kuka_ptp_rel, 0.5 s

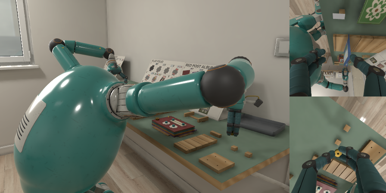R joints 106 114 -65 117 -71 90 -2, 416 -411 75, 2 1 -100, -84 -54 -2, 7, tips 0 -15 145, 12 10 146, -12 10 147. L joints 84 140 -49 130 -16 70 6, 307 269 148, -3 -64 -77, 100 -4 0, 62, tips 0 40 146, 12 -39 147, -12 -39 147. Torso joints 319. Base. Camera -255 -822 378, 55 80 -24, 83 -56 0

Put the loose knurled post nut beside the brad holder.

R: PTP_REL {A1 -0.93, A2 0.33, A3 -0.77, A4 0.26, A5 -0.28, A6 -1.60, A7 0.71}
R: GRIP(0.0)
R: SET_thumb({thumb_x 0.0, thumb_y -4.0, thumb_z 1.5})
R: SET_index({index_x 0.0, index_y 2.7, index_z 0.8})
R: SET_middle({middle_x 0.0, middle_y 1.9, middle_z 1.0})
L: GRIP(62.2)
